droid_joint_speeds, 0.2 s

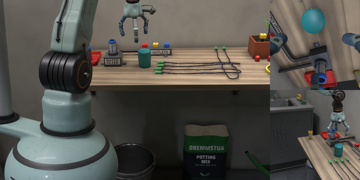R joints -5 21 84 0 61 -145, 536 53 153, 7 2 -100, -87 49 -5, 103, tips 0 -60 147, 52 30 147, -52 30 147. Torso joints 192. Camera -715 -557 582, 80 40 -45, 43 -90 -4

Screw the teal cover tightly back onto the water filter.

[0.22, 0.30, -0.25, 0.01, 0.17, -0.71, 0.27, 0.000, 0.000, 0.000, 0.000, 0.000, 0.000, 0.000, 0.000, 0.000, 0.000]
